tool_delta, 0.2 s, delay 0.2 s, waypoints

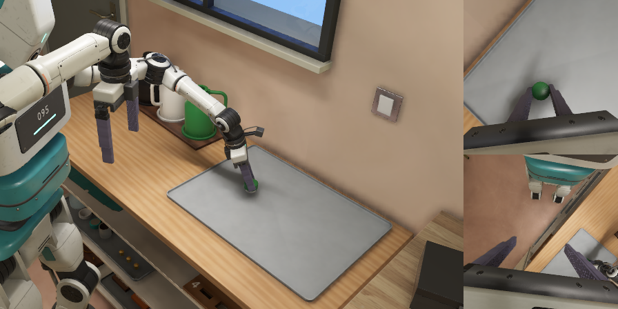R -224 673 985, 0 100 0, 25 0 97, 128. L 119 1059 1337, 34 94 2, 3 0 -100, 44. Base. Camera 1107, 3 58 82, 100 -5 0

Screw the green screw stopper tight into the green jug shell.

R500500500 L490424419515499458491 B500500500
